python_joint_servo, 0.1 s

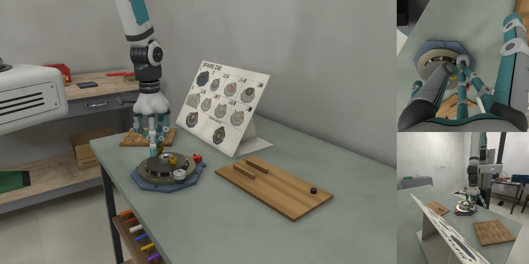R joints -3 42 119 -1 19 35, 496 23 81, 0 0 -100, 85 -52 0, 0, tips 0 -6 146, 101 -32 139, 6 5 149, -7 6 147, -102 -33 138. Torso joints 856. Base. Camera -108 -552 433, 76 53 -37, 56 -83 -3
arm.servo_j([-0.052, 0.726, 2.078, -0.010, 0.333, 0.611])
arm.gripper.move(0.000)
arm.move_thumb(0.000, -0.006, 0.146)
arm.move_index(0.101, -0.032, 0.139)
arm.move_middle(0.006, 0.005, 0.149)
arm.move_ring(-0.007, 0.006, 0.147)
arm.move_little(-0.102, -0.033, 0.138)
torso.move(0.856)
base.move(0.000, 0.000, 0.000)

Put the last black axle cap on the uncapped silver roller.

arm.servo_j([-0.036, 0.706, 2.084, -0.009, 0.347, 0.594])
arm.move_thumb(0.000, -0.008, 0.145)
arm.move_index(0.105, -0.034, 0.136)
arm.move_middle(0.004, 0.006, 0.146)
arm.move_ring(-0.006, 0.007, 0.145)
arm.move_little(-0.105, -0.034, 0.136)
